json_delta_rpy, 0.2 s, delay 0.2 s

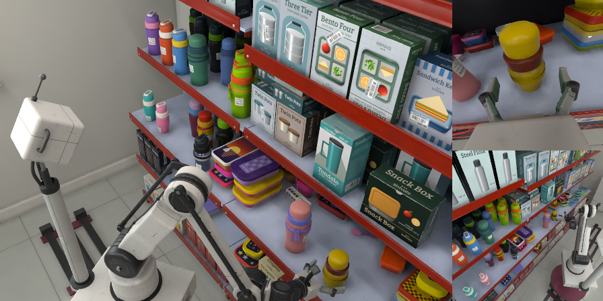R 223 -670 62, 77 -53 -34, -57 -82 0, 118. Base. Camera -763 -645 1357, 74 26 -62, 33 -94 -1

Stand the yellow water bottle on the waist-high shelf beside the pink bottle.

{"arm": {"position": {"x": -19.8, "y": 13.7, "z": 8.6}}}
